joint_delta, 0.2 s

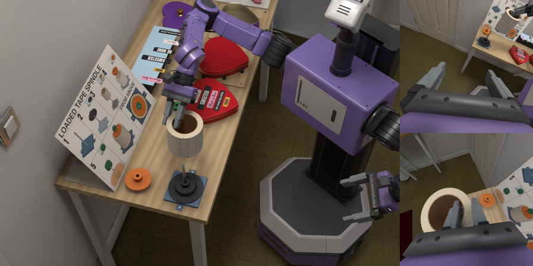R joints 129 65 78 109 75 73 3, 571 -226 270, 68 30 -67, 41 -91 0, 26. L joints 146 95 76 115 96 96 -41, 422 322 307, 51 -61 -61, -72 -69 10, 94. Torso joints 601. Base. Camera 1134 616 1524, -38 -48 -79, -74 67 -4

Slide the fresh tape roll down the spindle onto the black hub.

R478399495423473475572474 L501501501501500501500500 B500500500
